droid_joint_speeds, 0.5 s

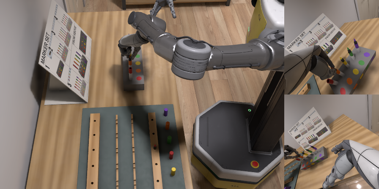R joints 30 81 -40 118 -87 28 -103, 526 -187 140, -2 90 -43, 91 -16 -38, 104, tips 9 -10 133, 25 112 135, 6 113 135, -11 113 131. L joints 101 57 -97 102 -109 53 -114, 644 112 145, 1 0 -100, -98 19 -1, 0, tips 17 -40 134, 18 -59 135, 7 -48 68, -12 -46 60. Torso joints 659. Base. Camera 460 1104 1145, 8 -62 -78, -99 -13 0

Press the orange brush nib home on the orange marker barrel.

[0.00, 0.00, 0.00, 0.00, 0.00, 0.00, 0.00, 0.00, 0.000, 0.000, 0.000, 0.000, 0.000, 0.000, 0.000, 0.000, 0.000, 0.000, 0.000, 0.000, -0.01, -0.01, 0.00, 0.00, -0.01, -0.01, 0.01, 1.00, 0.000, 0.000, 0.000, 0.000, 0.002, 0.000, 0.000, 0.000, 0.000, 0.000, 0.000, 0.000, 0.000, 0.000, 0.000, 0.000]
